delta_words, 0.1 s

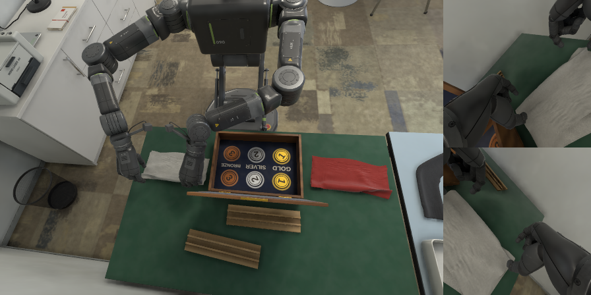R -388 780 288, 0 100 -1, 13 -1 -99, 29, tips 15 16 124, 15 77 126, 6 44 74, -10 40 66, -21 39 60. L -195 779 263, -1 100 -1, 38 1 92, 28, tips 15 -17 124, 15 -76 125, 7 -44 74, -10 -40 66, -21 -39 59. Base. Camera 835, -10 89 43, 99 11 0

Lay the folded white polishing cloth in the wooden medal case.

R right 1 down 26 near 4 tipnear 2 cw 2t500500500m500500500r500500500l500500500 L right 2 down 25 near 12 tipnear 1 cw 2 tipleft 1 close 1t500499500i500500500m500500500r500500500l500500499 B500500500
